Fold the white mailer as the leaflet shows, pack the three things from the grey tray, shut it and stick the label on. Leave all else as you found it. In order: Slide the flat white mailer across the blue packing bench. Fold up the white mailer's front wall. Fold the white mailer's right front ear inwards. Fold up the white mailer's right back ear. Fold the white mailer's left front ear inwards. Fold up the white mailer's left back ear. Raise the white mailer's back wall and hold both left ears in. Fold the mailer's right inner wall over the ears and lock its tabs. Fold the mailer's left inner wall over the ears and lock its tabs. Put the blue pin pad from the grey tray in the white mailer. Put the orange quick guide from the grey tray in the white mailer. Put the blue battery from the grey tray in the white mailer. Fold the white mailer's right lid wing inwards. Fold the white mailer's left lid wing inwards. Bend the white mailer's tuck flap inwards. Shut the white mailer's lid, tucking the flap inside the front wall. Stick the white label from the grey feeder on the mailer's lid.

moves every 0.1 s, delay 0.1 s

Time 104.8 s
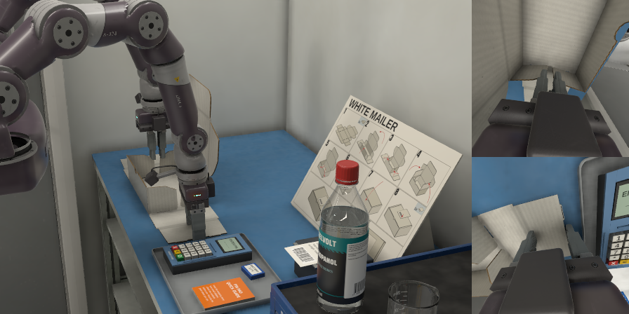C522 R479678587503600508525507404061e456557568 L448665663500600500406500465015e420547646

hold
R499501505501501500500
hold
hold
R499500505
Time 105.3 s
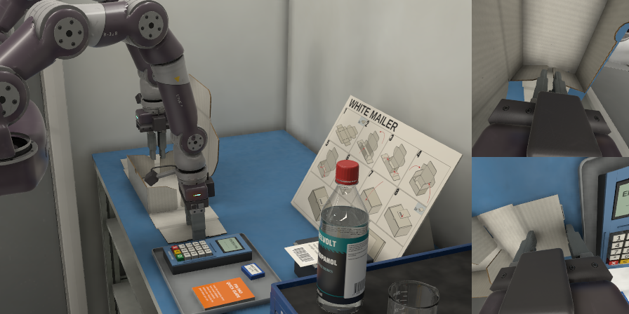C522 R479678587504600508525506403062e456557568 L448665663500600500406500465015e420547646

R499499505
R499498505
hold
hold
hold
R500497505501500501500
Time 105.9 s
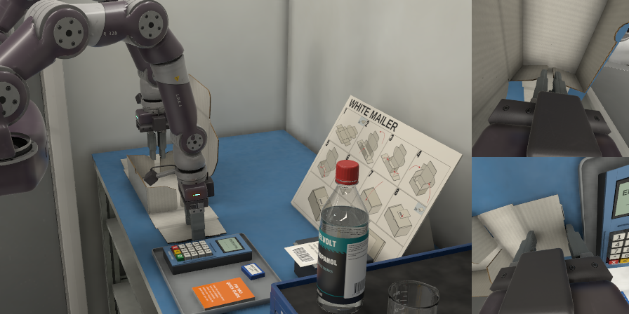C522 R479678587504600508525507403062e456557568 L448665663500600500406500465015e420547646

R500496505501500503500
R500495505501500509500
R500495506501500515500
R500496506501498518500
R499497505501497518500
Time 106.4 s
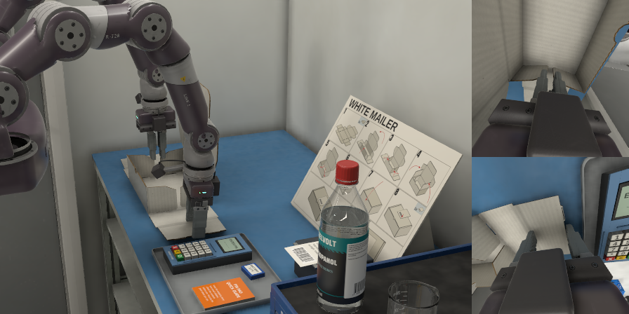C522 R479676588485599508525511404061e459560565 L448665663500600500406500465015e420547646

R498496504501493514500
R497496503501490509500
R496494503503490502500
R496491504505493496500
R497484507507499490500
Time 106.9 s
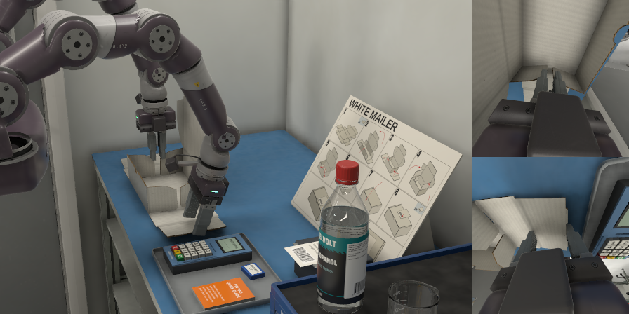C522 R478674588474596507537517409061e461561564 L448666663500600500406500465015e420547646

R497477511509505487500
R496471514509506488500
R495469516508505492500
R493468520506502497500
R491468524505501500500
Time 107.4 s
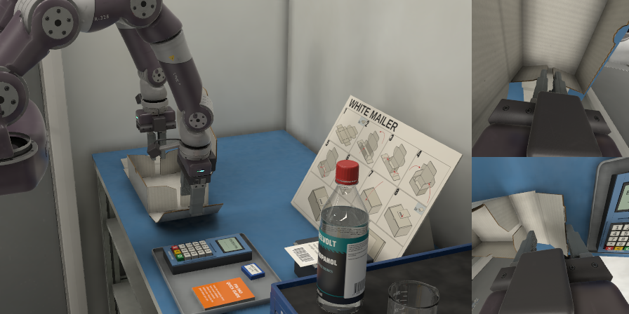C522 R476660594492597522534523409060e452544563 L448666663500600500406500465015e420547646

R489470529506500502500
R488474534508500503500
R487482538510500504500
R486492539510500504500
R486502538
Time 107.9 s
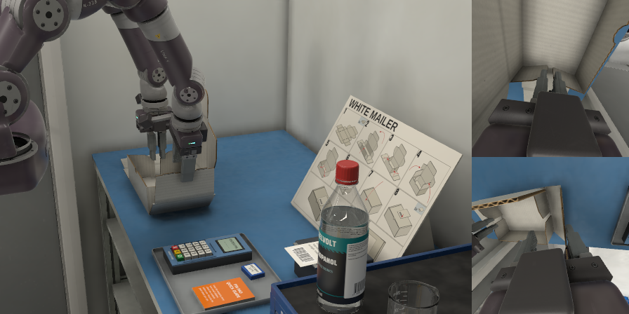C522 R469649613487593536532538413060e446539566 L448666663500600500406500465015e420547646

R487509535500500500500
R489511531493500498500
R491511526488499496500
R493513521485499494500
R494515517484500493500
